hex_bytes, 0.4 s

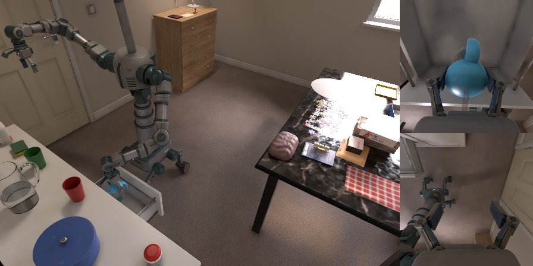R -997 664 1365, 0 100 0, -84 0 54, 96. L -468 1189 901, 2 100 0, -82 1 58, 73. Base. Camera 1735, 2 64 77, 100 -3 0

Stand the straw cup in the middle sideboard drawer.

8008008008008008000007F97FCB0B80080080048F800800800
